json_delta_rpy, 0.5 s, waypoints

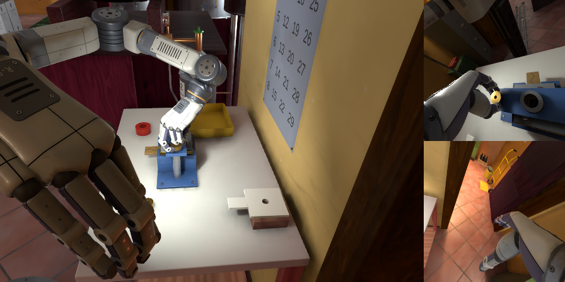R 624 -35 399, 0 0 -100, 100 0 0, 96, tips 15 -12 123, 21 106 124, 4 106 125, -13 107 122, -28 104 102. L 447 436 126, 0 0 -100, 50 87 0, 21, tips 12 -29 124, 24 -66 125, 7 -65 125, -10 -40 60, -21 -40 54. Base. Camera 785 -161 598, -30 77 -56, 92 38 3

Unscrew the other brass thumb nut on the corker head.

{"right": {"position": {"x": -0.4, "y": 0.4, "z": 0.2}}, "left": {"position": {"x": -0.4, "y": -0.5, "z": 0.3}, "rotation": {"roll": 0.2, "pitch": -0.3, "yaw": 65.6}, "grip": 0.07, "thumb": {"thumb_x": 6.0, "thumb_y": -24.2, "thumb_z": -8.5}, "index": {"index_x": -2.5, "index_y": 12.3, "index_z": -4.0}, "middle": {"middle_x": -0.6, "middle_y": 11.6, "middle_z": -4.5}, "ring": {"ring_x": 0.0, "ring_y": -1.7, "ring_z": -3.9}, "little": {"little_x": -0.2, "little_y": -1.4, "little_z": -3.0}}, "base": {"forward": -0.2, "left": -0.1, "turn_left": 0.0}}
